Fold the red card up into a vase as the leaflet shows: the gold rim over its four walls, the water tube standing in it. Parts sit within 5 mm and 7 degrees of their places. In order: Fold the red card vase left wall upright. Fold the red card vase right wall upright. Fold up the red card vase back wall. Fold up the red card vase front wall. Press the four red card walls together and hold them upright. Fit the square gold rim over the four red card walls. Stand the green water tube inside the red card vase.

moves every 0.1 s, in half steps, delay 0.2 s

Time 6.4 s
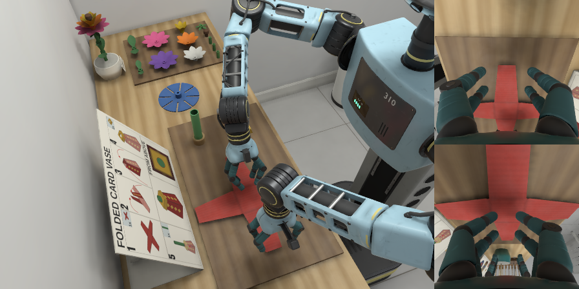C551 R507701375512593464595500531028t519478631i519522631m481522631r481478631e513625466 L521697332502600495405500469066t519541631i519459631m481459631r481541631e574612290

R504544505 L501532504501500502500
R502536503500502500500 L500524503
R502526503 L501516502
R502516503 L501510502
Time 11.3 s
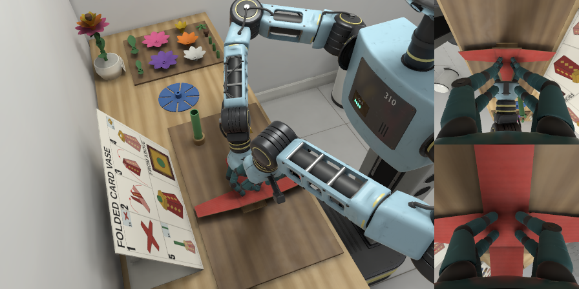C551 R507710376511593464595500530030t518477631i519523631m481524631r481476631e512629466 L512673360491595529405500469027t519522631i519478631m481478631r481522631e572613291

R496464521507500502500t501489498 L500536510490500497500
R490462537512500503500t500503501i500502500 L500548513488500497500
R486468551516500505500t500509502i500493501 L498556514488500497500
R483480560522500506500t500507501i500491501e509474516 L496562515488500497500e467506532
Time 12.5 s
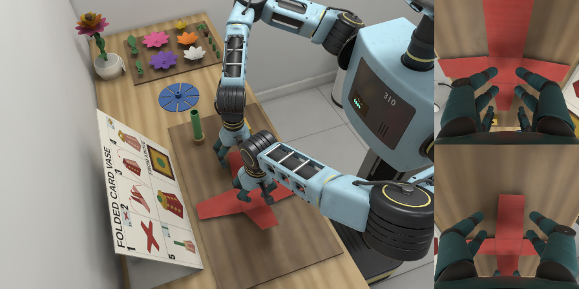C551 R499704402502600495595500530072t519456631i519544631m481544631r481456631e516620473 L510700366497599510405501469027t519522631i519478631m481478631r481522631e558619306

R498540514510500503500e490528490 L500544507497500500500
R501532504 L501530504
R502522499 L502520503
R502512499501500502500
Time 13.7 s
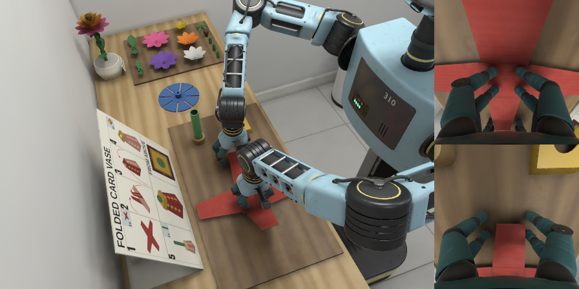C551 R498713408498600505596500529053t519466631i519535631m481535631r481465631e514624472 L510711367497600507405500469027t519522631i519478631m481478631r481522631e555623310

Rt500502500i500497500m500496500r500503500
R506498501t500507497i500486496m500485496r500515496
Rt500515494i500473490m500470489r500529489
R503498500500502500500t500524490i500464482m500460481r500540481
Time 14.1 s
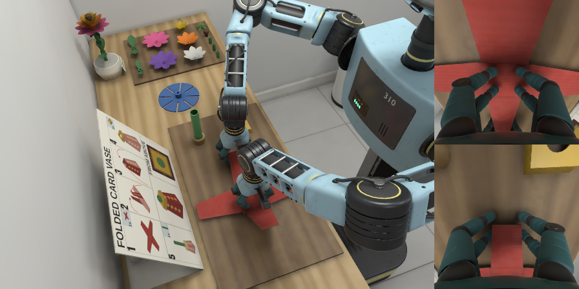C551 R499714408499600505596500528035t519474631i519525630m481529631r481471631e515624473 L510711367497600507405500469027t519522631i519478631m481478631r481522631e555623310

R503498500t500518493i500473486m500468484r500533484 Lt500501500
Rt500507497i500490495m500472487r500528487
R503496500t500487507i500522510m500518508r500480509
R503486500r500476510
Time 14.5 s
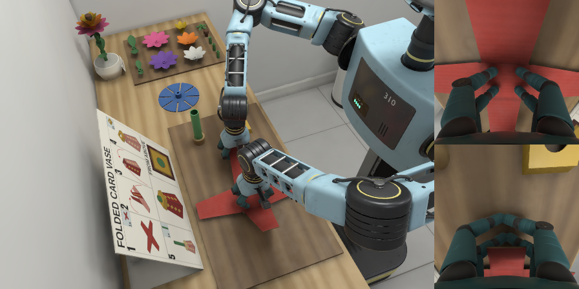C551 R500713408499600505596500527000t519490625i519501621m481505623r481495623e515624473 L510711367498600507405500469027t519522631i519478631m481478631r481522631e555623310

R503470500t500489505r500474509
R502456496496500498500r500489503
R504448489493500498500m500503501r500501499
R507444482490500497500i500501500r500506498 Lt499501500
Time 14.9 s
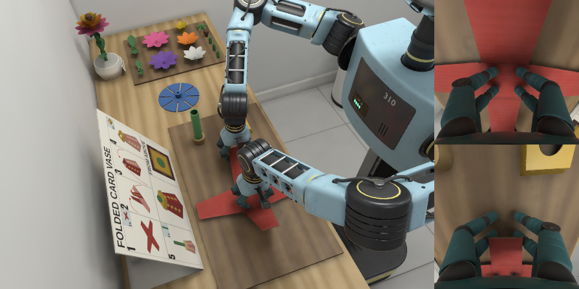C551 R500708408499600503596500527028t519478631i519522631m481522631r481472633e516623474 L510711367498600507405500469027t519522631i519479631m481478631r481522631e554624310

R508444477488500497500m500499500
R510448470484500495500r500505499e506486505 L502504499i500498501
R511452464481500494500r500505499
R512458459481500494500m500498500
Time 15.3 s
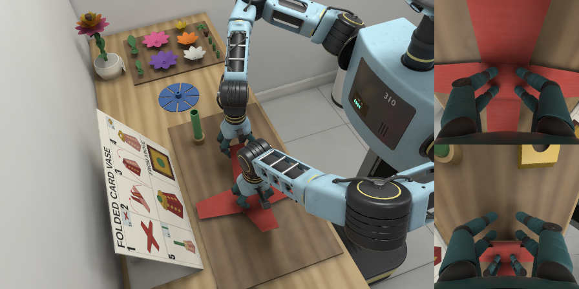C551 R501699404501600496596500526028t519478631i519522631m481523631r481476631e517620477 L510711367498600507405500469027t518522631i519479631m481478631r481522631e554624310

R514462455478500494500r500504499
R514470449475500494500
R516476445474500492500 Lt501500501
R518484444471500492500m500501500
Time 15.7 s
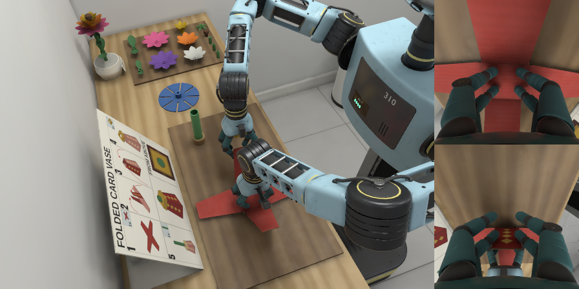C551 R503692396504598483596500526028t519478631i519522631m481521631r481479631e518620478 L510711367498600507405500469027t518522631i519479631m481478631r481522631e554623310

R518492444471500492500m500501500r500499500e495514496 Li500497501
R516498451472500493500
R512498459476500495500r500498501
R506480481485500496500 Lt500501500
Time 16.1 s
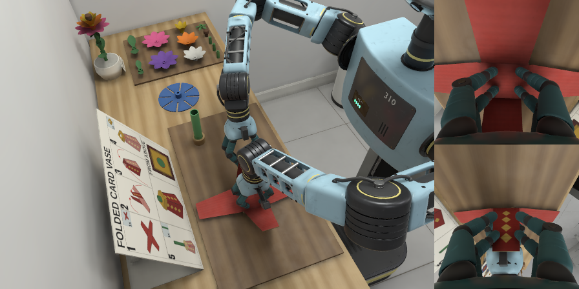C551 R506690386509594467596500526028t519478631i519522631m481522631r481479630e517622477 L509711367498600507405500469027t519522631i519478631m481478631r481522631e554623310

R501456502
R498434517 Li500498500
R497428520e516480521 Lt500502500
R498448514e511482512
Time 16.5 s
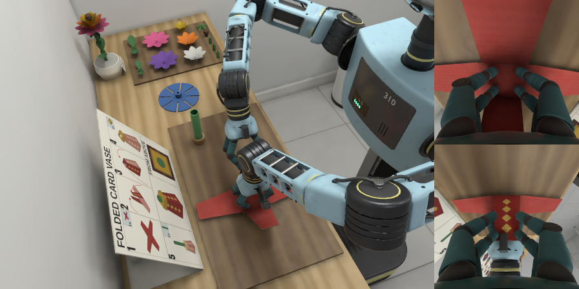C551 R506684385510591461596500526028t519478631i519522631m481522631r481478631e518622480 L509711367498600507405500469027t519522631i519478631m481478631r481522631e554623310

R500474507
R501492502
hold
hold
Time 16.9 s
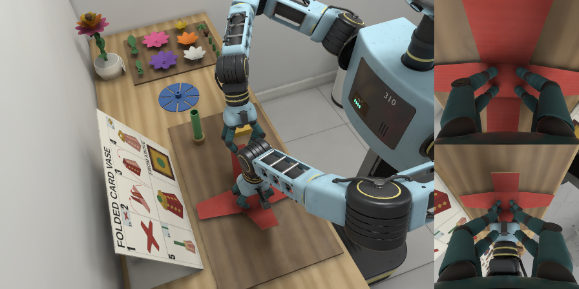C551 R506677387511591461596500526028t519478631i519522631m481522631r481478631e520620482 L510711367498600507405500469028t519522631i519478631m481478631r481522631e554624310

R505500496502506499500 L499494498500504500500t500508500i500491501m500493500r500506500
R509502496503514498500 L493482498498510501500t500523500i500476500m500481500r500518500
R516504491508528497500 L481464494498522504500t500523500i500476500m500481500r500519500
R522504489510540497500 L471452492498534507500t500512500i500487500
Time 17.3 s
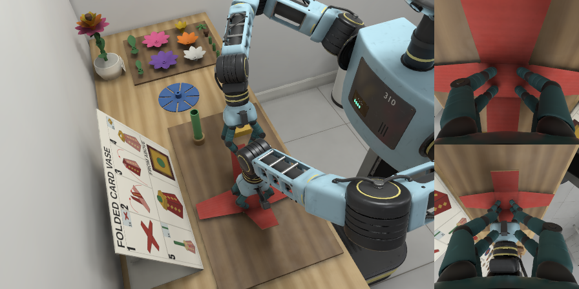C551 R506677386510592461597499523028t519478631i519522631m481522631r481478631e520619481 L509710367498600506404500472044t519530631i519470632m481473631r481527631e554623310

R529506486513554498500 L462456489496548508500t500502500i500497500
R532508483513562498500e501458464 L453468490493558508500t500498500i500502500
R532510483512568499500e502452456 L450482490492564509500t500498500m500499500r500501500
R532510483510570500500 L447488490492566509500
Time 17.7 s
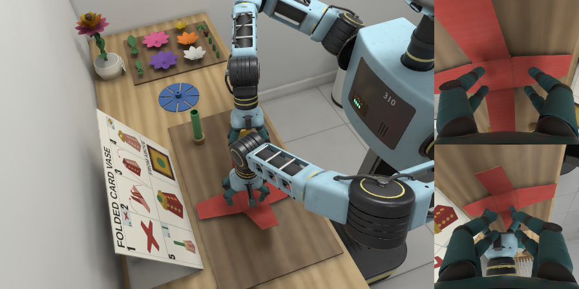C551 R510679384501594467600497493028t519478631i519522631m481522631r481478631e519614477 L502703366495600505400495498069t519542631i519457631m481459631r481541631e554622311

R532514483508570501500 L447490490492568509500
R530520480507570502500 L447492490490568510500
R525532476502572503500e501466427 L447492490490568510500
R518542474499572506500e501472417 L447492490489568508500
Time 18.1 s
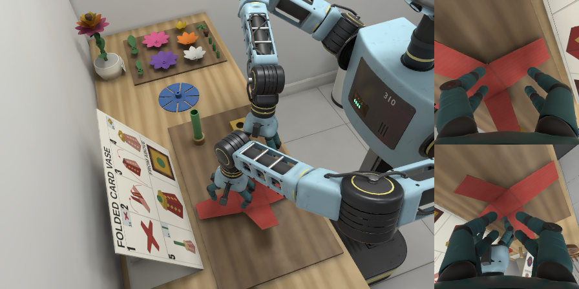C551 R516682381485596476584500446028t519478631i519522631m481522631r481478631e520606468 L491701364492600502411492545067t519541631i519458631m481459631r481541631e552625314

R511554472498570507500e497484410 L447492490488566507500
R507564470496568508500e495498404 L446492491486566508500
R504578469493566508500e495514399 L448494491486568508500
R503586470492560509500 L448498491486566508500
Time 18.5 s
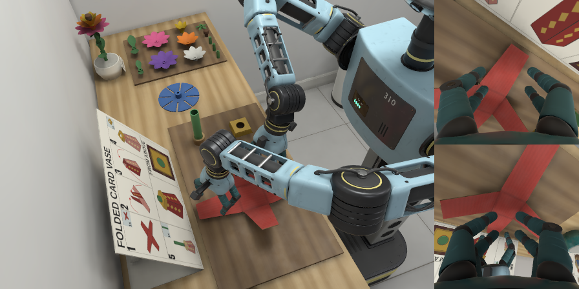C551 R517691376474595484558502418028t519478631i519522631m481522631r481478631e520603452 L482700362489599499433493574067t519541631i519458631m481459631r481541631e550628320

R503586480492546509500 L460506493488558507500
R502578489495530506500 L472516496491546504500
R502558496495516504500 L486520498492532503500
R503540500497508502500 L494520499494518502500
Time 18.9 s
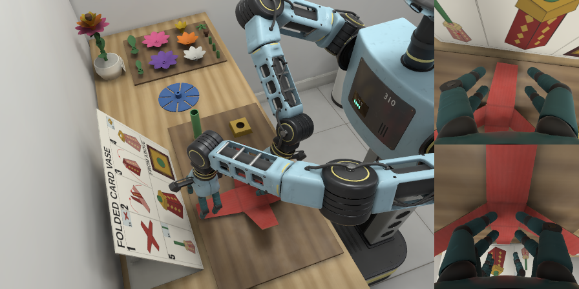C551 R517708372465593490529501404028t519478631i519522631m481522631r481478631e518608436 L474701360485599496467498595067t519541631i519458631m481459631r481541631e548632325

R501520502 L501512502497508502500
L503506500
Rt500501500i500500501
hold
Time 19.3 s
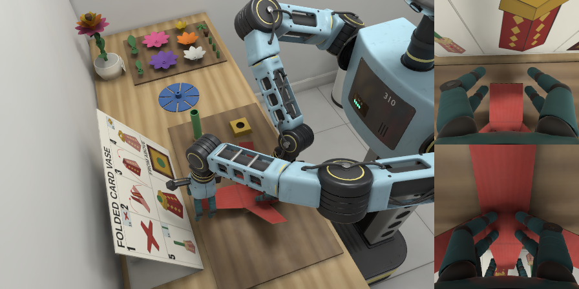C551 R517711372464593490527500404028t518478631i519522630m481522631r481478631e518611434 L473703361484599495473500596067t519541631i519458631m481459631r481541631e548633326

hold
hold
hold
L501502502t500495500i500504500m500505500r500496500
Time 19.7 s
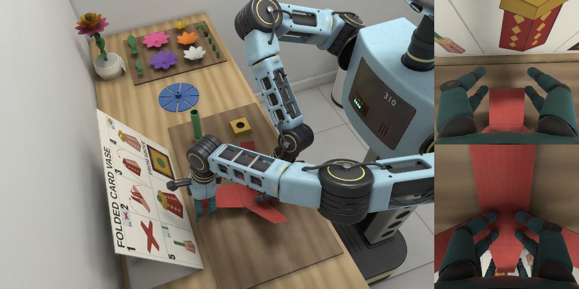C551 R517711372464593489527499404028t518478631i519522631m481522631r481478631e518611434 L473704360484599495473500596067t519541631i519458631m481459631r481541631e548633326

L504504502t500488500i500511500m500512500r500488500
L504506502t500488500i500511500
L504506502t500488500i500512500m500512500r500488500
Lt500495500i500512500m500511500r500489500
L503502500t500495500i500506500m500506500r500494500
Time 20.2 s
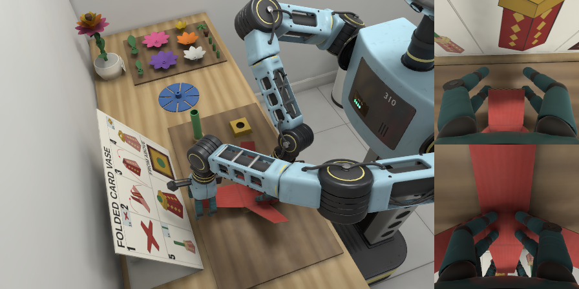C551 R517711372464593489527499404028t518478631i519522631m481522631r481478631e517611434 L473705361483599495473500596047t519530631i519467631m481469631r481532631e548634326

Lt500495500i500506500m500505500r500495500
L503498500t500493498i500508497m500509497r500492497
L503484500t500488496i500519493m500519493r500481493
L504466502t500499500i500501500m500502500r500498500
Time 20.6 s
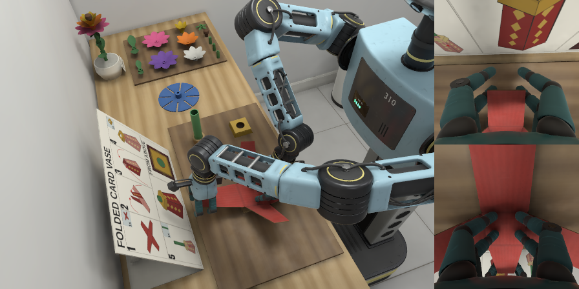C551 R517711372464593489527499404028t518478631i519522631m481522631r481478631e517611434 L474705361484599495473500596031t519523631i519476631m481476631r481524631e548634326

Ri500501502 L510450503500500497500t500503502m500496502
L518444504502502496500t500506502r500509503
L528442507501502494500r500505501
Ri500501501 L533444508502500493500
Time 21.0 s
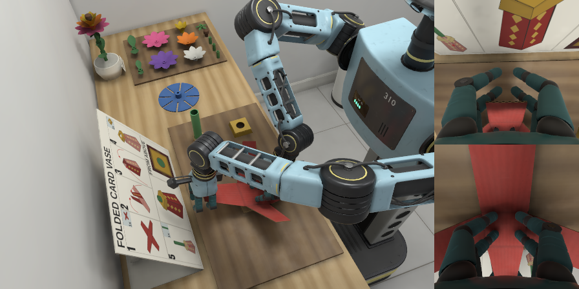C551 R517711372464593489527499404027t518478631i519521631m481522631r481478631e517611434 L474699361484599496473500596023t519520631i519481630m481481630r481519630e548630325

L538448511501500492500
L543454510503500490500i500499500
Ri500502500 L550460513503500490500r500499500
Rr500500499 L555466514503500488500e512470483
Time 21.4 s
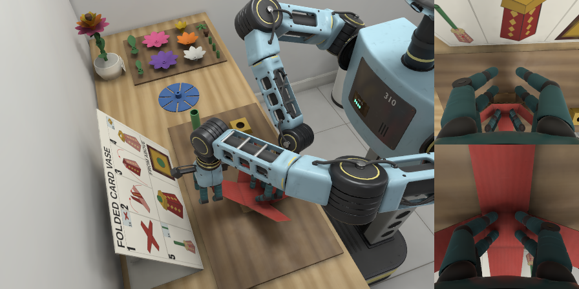C551 R517711372464593489527499404027t518478631i519521632m481522631r481478631e518611434 L480689363488599497473500596027t519522631i519479631m481478631r481523631e550624321

L559472516503500488500e511474484
Rm500499500 L559480516503500488500
L562490516504500485500r500499500
Rr500500501 L562496516504500485500
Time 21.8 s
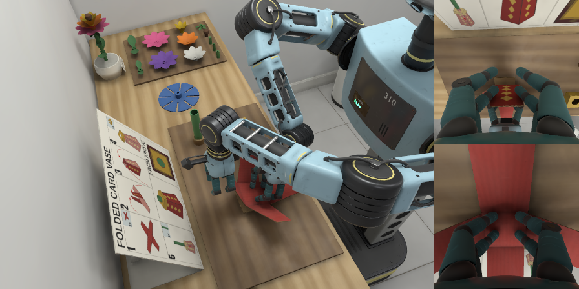C551 R517711372464593489527499404027t518478631i519522631m481522631r481478631e517611434 L490684365494600498473500596028t519522631i519478631m481478631r481523631e553619317

L559504516504500485500
L554510515504500485500r500499500
L545514514503500488500r500499500
Ri500503501 L536508511504500489500
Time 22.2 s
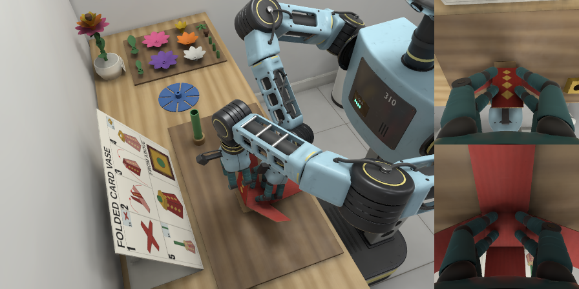C551 R517711372464593489527499404027t518478631i519521631m481522631r481478631e517611434 L502684369503600501473500596028t519522631i519478631m481478631r481522631e554619314

L516482505502500493500
L497452500r500501500
L485428496
Rr500500499 L482420496
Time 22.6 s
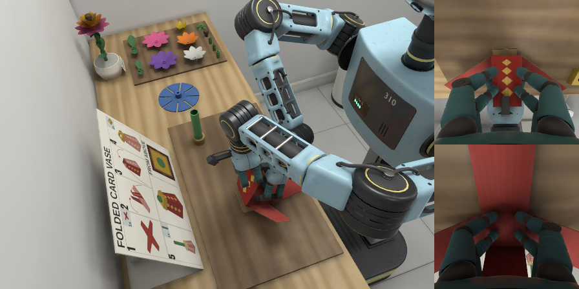C551 R517711372464593489527499404027t518478631i519522631m481522631r481478631e517611434 L506681370507600502473500596028t519522631i519478631m481478631r481521631e554618314

L486442495
hold
L499492498
Rm500501500r500500501
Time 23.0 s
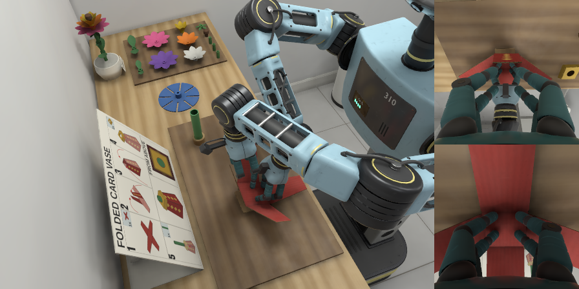C551 R517711372464593489527499404027t518478631i519522631m481521631r481478631e517611434 L503671369508600502473500596028t519522631i519478631m481478631r481522631e555615315

hold
Rt500494500i500509500m500507500r500494500 L501500502
R503498500t500482500i500524500m500518500r500482500 L501506502
R507490502502500499500t500477500i500532499m500521500r500479500 L503514500
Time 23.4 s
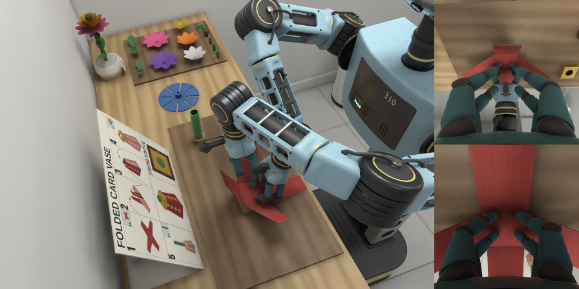C551 R517711372464593489527499404028t518478631i519522631m481523631r481477631e517611434 L503670369508600502473500596028t519522631i519478631m481478631r481522631e555615315

R515476504502500496500t500478500i500532498r500483500 L506528501
R522462506502500493500t500490500i500521497 L507540500
R538462511504500489500t500498500i500503500e506476518 L508552501
R551468514505500484500t500502500i500492501e505482516 L510560503
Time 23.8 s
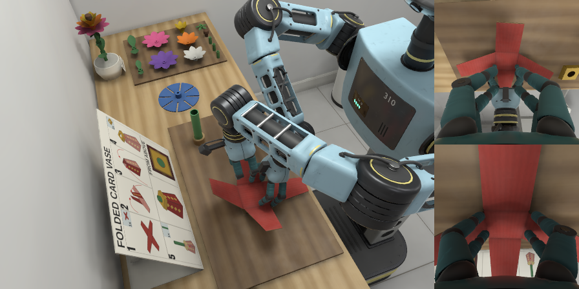C551 R519707373466594490527500404084t518454631i519554630m481542631r481458631e518610436 L503675369508600502473500596028t519522631i519478631m481478631r481522631e554616315

R563482518508500477500t500502500i500489502e500494513 L510564503
R566490518508500474500e495504514 L510566503
R567496520508500474500e493510510 L508566501
R567500520508500474500e492514509 L508566501
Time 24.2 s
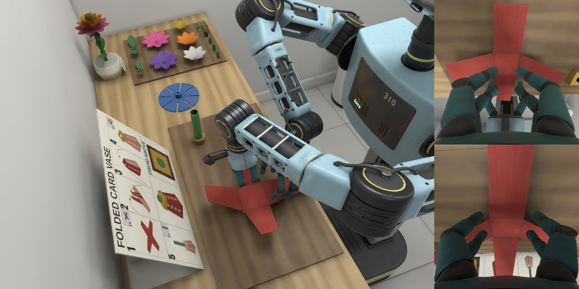C551 R530703376479598494527500404074t518455631i519546631m481543631r481456631e518607438 L505688369508600502473500596028t519522631i519478631m481478631r481522631e553621314

R567504520507500472500e489518506 L510564503500500503500e497522502
R567512520507500472500i500499500 L510566503e494524502
R562522516506500475500 L511566504e496524501
R554534515506500478500 L511564504
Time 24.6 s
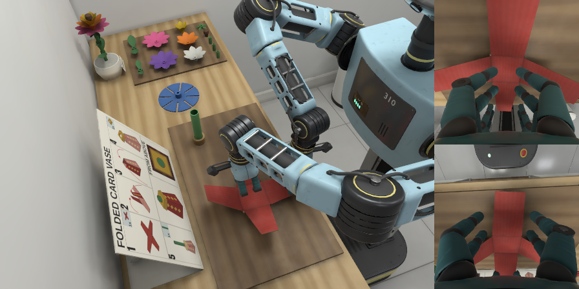C551 R541704379493600498527500404073t518455631i519545631m481543631r481456631e517610439 L506698370507600502473500596028t519522631i519478631m481478631r481522631e552625314

R534542509505500484500 L511556502
R519542506 L508546501
R507534502501500494500 L506532501
R501522502 L506520501
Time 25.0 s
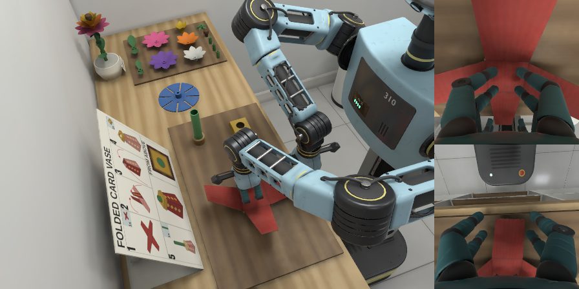C551 R548711381504600501527500404073t518455631i519544631m481543631r481456631e515615437 L507709370507600502473500596028t519522631i519478631m481478631r481522631e551630314

hold
hold
hold
hold
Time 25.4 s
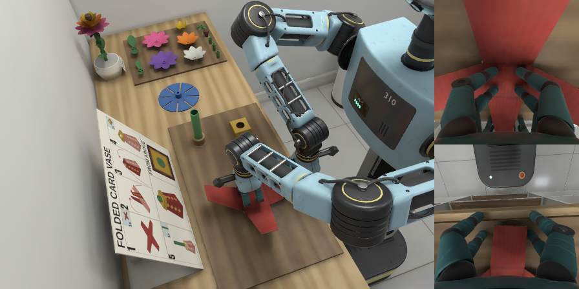C551 R548714381505600501527500404073t518455631i519544631m481543631r481456631e515617437 L508711370507600502473500596028t519522631i519478631m481478631r481522631e551631315

R503500498500502500500t500503500i500497500m500497500r500503500
R504500495500504500500t500512500i500489500m500488500r500512500
R504500492500504500500i500489500
R502500493500504500500t500512500i500489500m500488500r500512500
R504500495500504500500t500512500i500488500m500488500r500512500 Lt500500501i500500501
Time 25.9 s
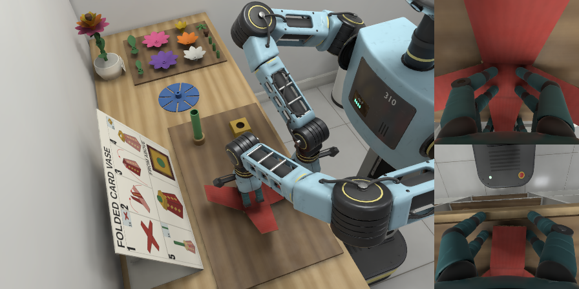C551 R549714380505600501525500403057t518464631i519537631m481536631r481464631e515617436 L508711370507600502473500596027t519522631i519478631m481478631r481522631e551631314

Rt500511500i500488500m500489500r500511500
R503500498500502500500t500502499i500495499m500495499r500505499
Rt500507497i500485496m500482495r500519495
R502500499500502500500t500515493i500474488m500468487r500533487
